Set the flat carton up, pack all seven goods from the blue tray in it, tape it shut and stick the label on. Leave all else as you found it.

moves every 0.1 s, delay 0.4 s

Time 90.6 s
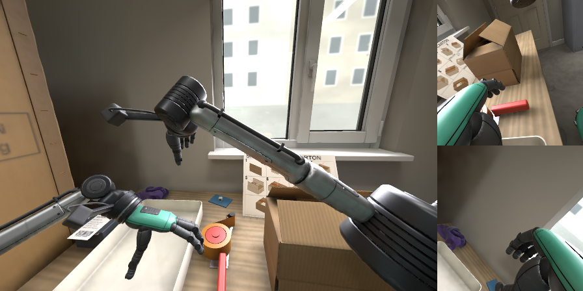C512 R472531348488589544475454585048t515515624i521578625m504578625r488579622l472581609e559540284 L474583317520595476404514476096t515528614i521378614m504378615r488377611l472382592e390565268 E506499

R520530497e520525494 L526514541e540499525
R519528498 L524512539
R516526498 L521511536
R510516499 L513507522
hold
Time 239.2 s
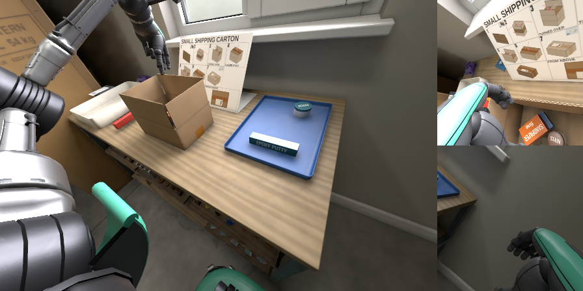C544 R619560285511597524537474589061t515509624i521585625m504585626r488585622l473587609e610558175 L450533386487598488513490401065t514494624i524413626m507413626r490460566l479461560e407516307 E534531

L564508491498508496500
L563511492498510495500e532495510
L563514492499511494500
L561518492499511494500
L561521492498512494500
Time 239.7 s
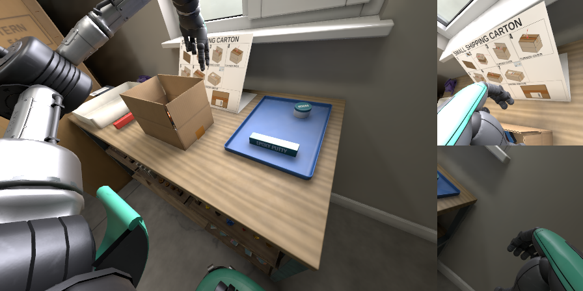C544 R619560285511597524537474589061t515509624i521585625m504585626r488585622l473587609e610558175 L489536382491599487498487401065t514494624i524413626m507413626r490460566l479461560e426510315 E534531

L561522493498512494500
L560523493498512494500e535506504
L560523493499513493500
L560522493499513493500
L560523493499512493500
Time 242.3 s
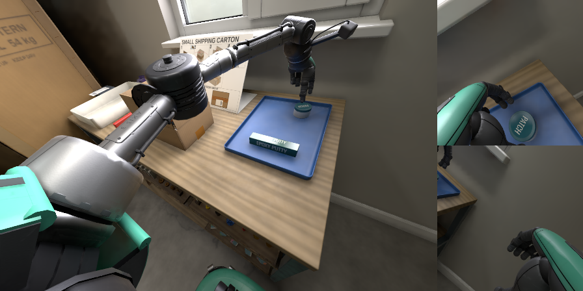C544 R619560285511597524537474589061t515509624i521585625m504585626r488585622l473587609e610558175 L567573372507597479445486417071t514496624i524410626m507410626r490460566l479461560e477525317 E534531

L500513500
L500511500
L500507500
hold
hold
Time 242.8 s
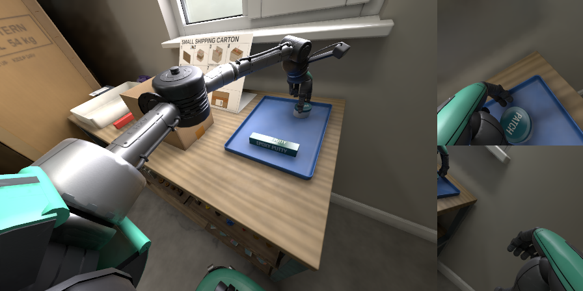C544 R619560285511597524537474589061t515509624i521585625m504585626r488585622l473587609e610558175 L567583372507597479446486417076t514498624i524408626m507407626r490460566l479461560e477530317 E534531

hold
hold
hold
L500499499
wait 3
Lt501494500i500504500m500505500
Lt501489500i500510500m500511500
Lt500488500i500511500m500512500
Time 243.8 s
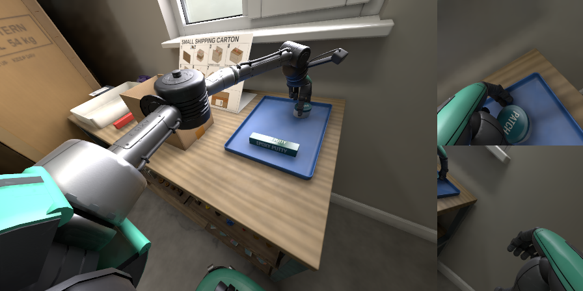C544 R619560285511597524537474589061t515509624i521585625m504585626r488585622l473587609e610558175 L567585372507597479446486417076t514498624i524408626m507407626r490460566l479461560e477532317 E534531

Lt500489500i500511500m500512500
Lt500503500i500511500m500511500
Lt500497500i500500499m500502499r500500499l500500499
Lt501487498i499500499m500502498r500500497l500500497
Lt501477497i499500499m500502498l501500497
Lt501483498i499506500m500506499r500500497
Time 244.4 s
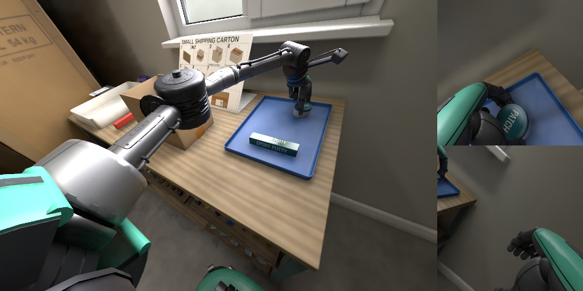C544 R619560285511597524537474589061t515509624i521585625m504585626r488585622l473587609e610558175 L567585372507597479446486417053t515488625i524420626m507420626r490460566l479461560e477532317 E534531

Lt500484498i499512499m499512498r500500497l501499497
hold
Lr500500497l500500498
Lt501483498i500509499m500510498r500500497l500500498
L499485499
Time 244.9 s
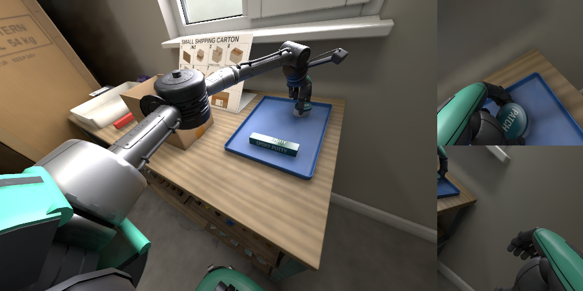C544 R619560285511597524537474589061t515509624i521585625m504585626r488585622l473587609e610558175 L567585372507597479446486417051t515485624i523419625m507418625r490460562l479461557e477532317 E534531

L499460499
L495441500i499509499r499499498l500499498e497472499
L486437500500498500500e491469501
L473444500499495500500e475473504
L459454500498493500500r500498499l500499499
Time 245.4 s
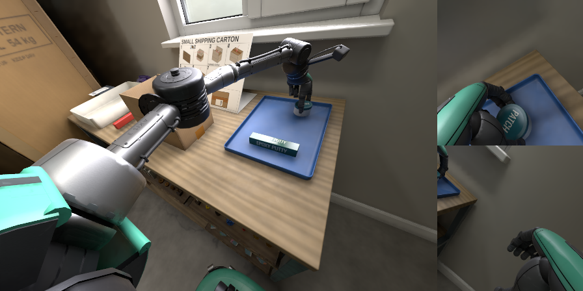C544 R619560285510597524537474589061t515509624i521585625m504585626r488585622l473587609e610558175 L567581372507597479446486417051t515487624i524421625m506420625r491460558l479460553e477531317 E534531

L448464500497491501500
L443469500497491501500
L441473500497490500500
L440474500497490500500e451491498
L440474501497490501500e456491494
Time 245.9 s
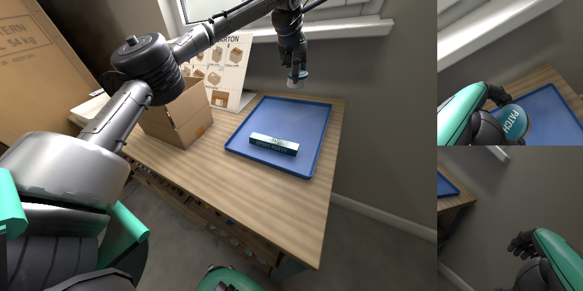C544 R619560285510597524537474589061t515509624i521585625m504585626r488585622l473587609e610558175 L553552372509597478453485413051t515487624i524421625m506420625r490458556l478459551e467517319 E534531

L440474500497490501500e460495493
L440475500497490501500e462497491
L439477501496489501500e464498489
L439479501496488501500e467498488
L437484500496487501500
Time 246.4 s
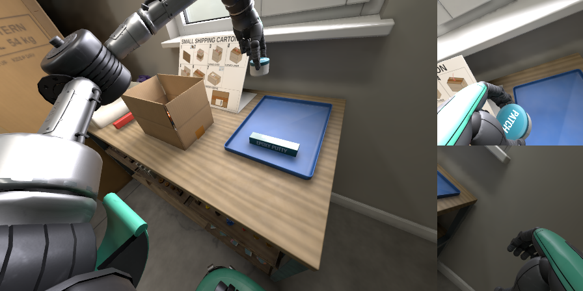C544 R619560285510597524537474589061t515509624i521585625m504585626r488585622l473587609e610558175 L522538372513596476470481407051t515487624i524421625m506420625r490458556l478459551e440512319 E534531

L436489500496486502500
L436492501496484502500
L437502501496484501500
L440515500496485501500
L452532500497488501500
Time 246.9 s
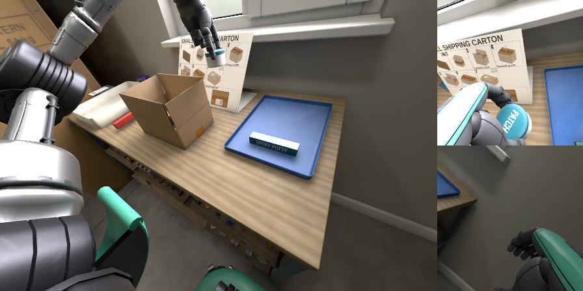C544 R619559284510597524537474589061t515509624i521585625m504585626r488585622l473587609e610557175 L486526372518595474494475403051t515487624i524421625m506420625r490458556l478459551e417512312 E534531

L471548501498492501500
L487559501499496501500
L496562500
L499562500
L500561500
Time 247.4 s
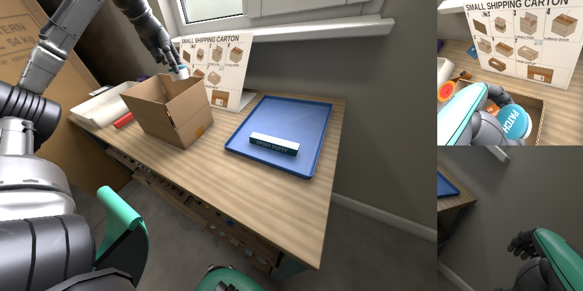C544 R619559285511597524537474589061t515509624i521585625m504585626r488585622l473587609e610558175 L460539373523594474517469406051t515487624i524421625m506420625r490458556l478459551e402522304 E534531

L500554500500500500500
L500542499
L500530499
L500522500
L500513500
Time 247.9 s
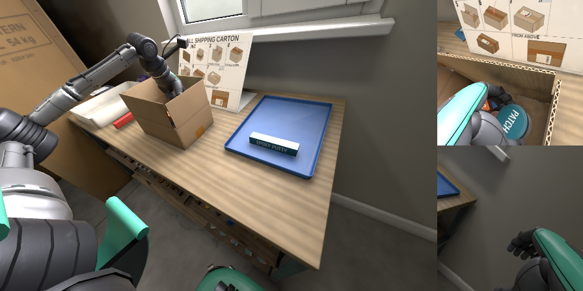C544 R619559284511597524537474589061t515509624i521585625m504585626r488585622l473587609e610557175 L459569372523594473518469407051t515487624i524421625m506420625r490458556l478459551e396529299 E534531

L500505500
hold
hold
Lt501486498i499507499m500507498r500499500
Lt500495500i500502500m500502500r500499500
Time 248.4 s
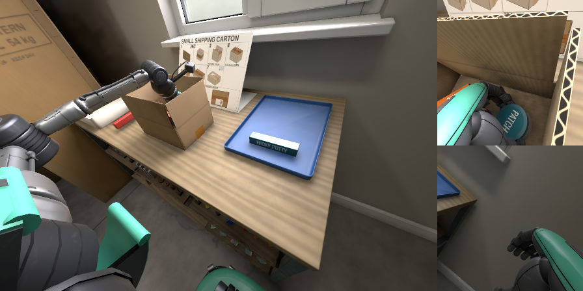C544 R619559284511597524537474589061t515509624i521585625m504585626r488585622l473587609e610557175 L459582372523594473518469407051t515487624i524421625m506420625r490458556l478459551e395531298 E534531

Lt500501500i500499500m500499500r500501500
Lt500501500i500499500m500499500r500501500
Lt500502500i500498500m500498500
L500500500t500502500i500498500m500498500
Lt500505500i500494500m500495500r500500501l500501501
Lt500506500i500493500m500494500r500502503l501502503
Lt500504500r500501506l501502505
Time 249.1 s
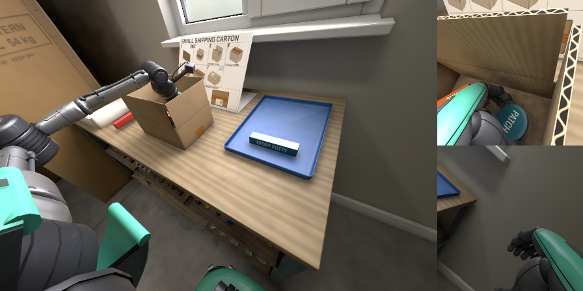C544 R619559284511597524537474589061t515509624i521585625m504585626r488585622l473587609e610557175 L459582372523594473518469407055t515489624i524419625m506418626r490458556l478459551e395531298 E534531

hold
L500498499r500500503
L500493499r500500502l500500502
L499485500r500500502
L499464500r500500502l500500502
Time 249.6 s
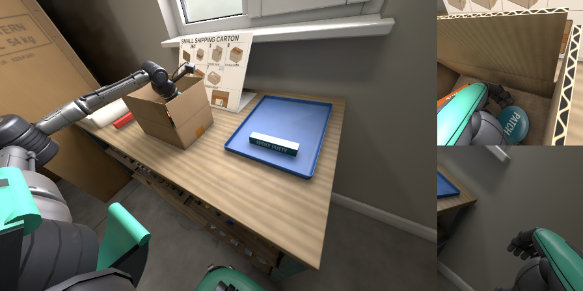C544 R619559284511597524537474589061t515509624i521585625m504585626r488585622l473587609e610557175 L459582372523594473518469407068t515495625i524412625m506412626r490460561l479461555e395531298 E534531

L500444500r500500502l500500502
L500434499r500500502
L501433499
L505434497500502500500
L513438493501505499500
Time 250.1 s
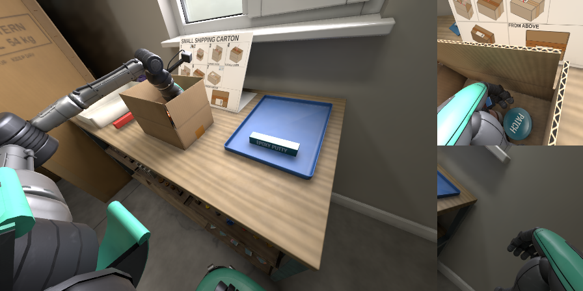C544 R619559284511597524537474589061t515509624i521585625m504585626r488585622l473587609e610557175 L458568373523594474519469407068t515495624i524412625m506411626r490459564l479461558e395530298 E534531

L529452483503510497500e513486509
L544470474505515495500e509489505
L553489469506518495500e504496503
L556505468506518495500e504500503
L556515468505517494500e503501503
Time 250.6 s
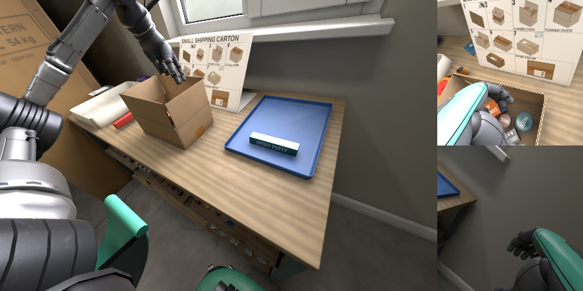C544 R619560284511597524537474589061t515509624i521585625m504585626r488585622l473587609e610558175 L462537370523594474513471405069t515495624i524412625m506411626r490459566l478461559e401525304 E534531

L555521468505516494500e505502504
L554525469505515495500
L553528470504513495500
L552531470503513495500
L552532470504513495500
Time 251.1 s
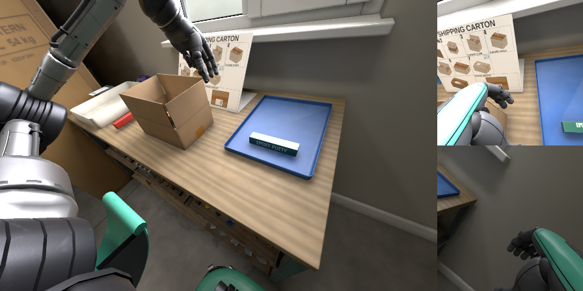C544 R619560285511597524537474589061t515509624i521585625m504585626r488585622l473587609e610558175 L491537354524594477481481404069t515495624i524412625m506411626r490459566l478461559e404522306 E534531

L552532470504512495500e523502514
L549535471504511496500e525503514
L538545478503509497500e520508511
L525551485502506497500e512512507
L511535492501503498500
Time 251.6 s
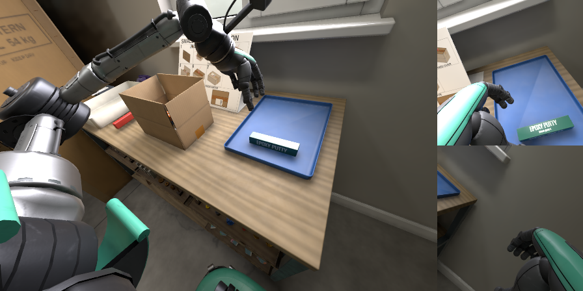C544 R619559284511597524537474589061t515509624i521585625m504585626r488585622l473587609e610557175 L519552338526594478456491411069t515495624i524412625m506411626r490459566l478461559e412523311 E534531

L503514497500501499500
hold
hold
hold
hold
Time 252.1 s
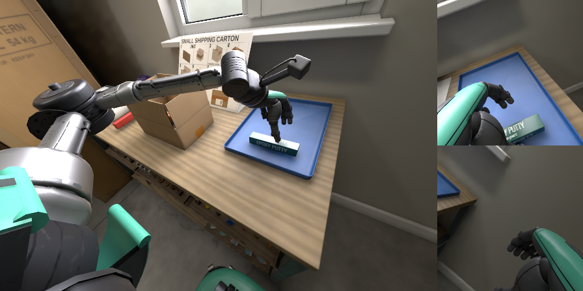C544 R619560284511597524537474589061t515509624i521585625m504585626r488585622l473587609e610557175 L534571329527594478446496416069t515495624i524412625m506411626r490459566l478461559e421527316 E534531

L499500501
L499500501
hold
L500500500
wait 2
L501510500t500495500i500505500m500506500
L502519499500501500500t500490500i500510500m500510500
L502522499t501495500i500502500m500502499
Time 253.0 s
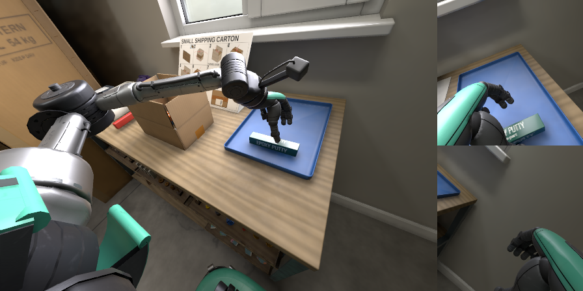C544 R619560285511597524537474589061t515509624i521585625m504585626r488585622l473587609e610558175 L534572330527594478446496416069t515495624i524412625m506411626r490459566l478461559e421527317 E534531

L502519500t501500500i500501500m500501500
L501517500t500497500i500503500m500503500
L500514499i500504500m500504500
L499513499t500489499i499506500m500506499r500500498l501500498
L500512500t500498500i500501500m500501500r500501500l500500501
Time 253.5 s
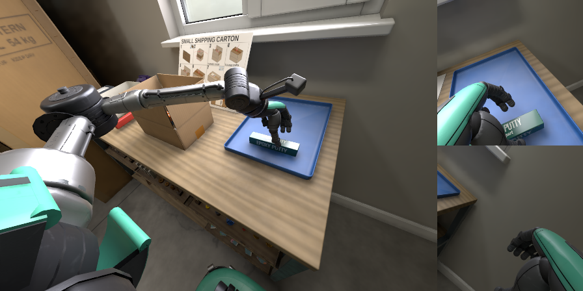C544 R619560285511597524537474589061t515509624i521585625m504585626r488585622l473587609e610557175 L534580330526594478445496417057t515489625i524417625m506417625r490459566l478461559e422530317 E534531

L500507500t500495500i500503500m500503500l501500500
L500502500t500503500i500499500m500499500r500500501l500500501
Lm500499500
hold
hold
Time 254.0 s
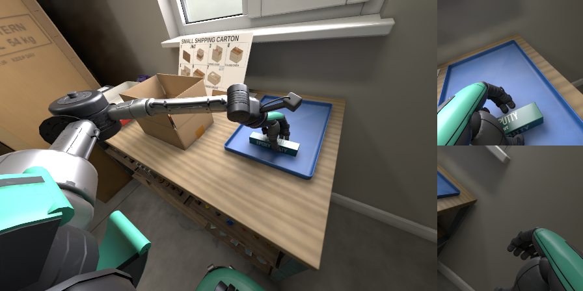C544 R619559285511597524537474589061t515509624i521585625m504585626r488585622l473587609e610557175 L534587329527594478445496417045t515482624i524422626m506422625r490460565l479461559e422533317 E534531

hold
hold
L500499499
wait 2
L500499500
hold
Lt500494500i500506500m500505500
Lt500489500i500511500m500511500
Lt500488500i500512500m500512500
Lt500490500i500513500m500512500
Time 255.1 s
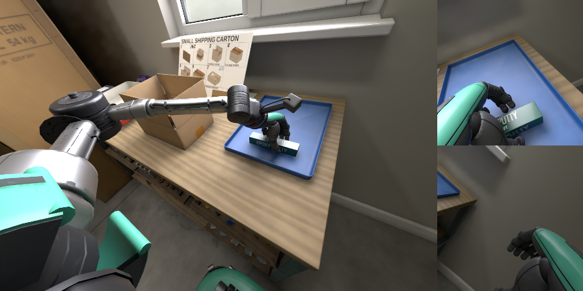C544 R619560285511597524537474589061t515509624i521585625m504585626r488585622l473587609e610558175 L534587329527594478445496417048t515484624i523422626m506422625r490460566l479461559e422533317 E534531

Lt500502500i500504500m500505500
Lt500495499i500502499m500501499r500500499
Lt501486496i499503497m500502497r500500497l500500497
Lt502481495i499505498m500504497l501500497
Lt502484496i499507498r500500497
